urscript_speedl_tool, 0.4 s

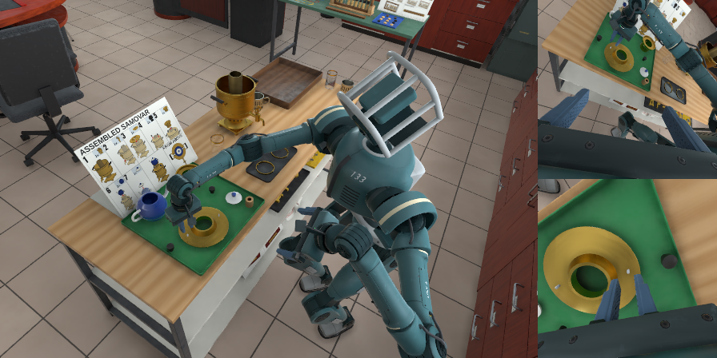R -217 983 698, 0 100 1, -73 0 -68, 22. L 112 714 506, -49 66 56, 44 -36 82, 110. Base. Camera 1056, 5 72 69, 100 -7 0

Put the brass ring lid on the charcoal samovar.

speedl(in_tool([0.002, 0.004, 0.081, 0.00, 0.00, 0.00]), a=5) # right
rq_move(204) # right
speedl(in_tool([0.000, 0.000, 0.000, 0.00, 0.00, 0.00]), a=5) # left
rq_move(0) # left
set_base([0.000, 0.000, 0.000])
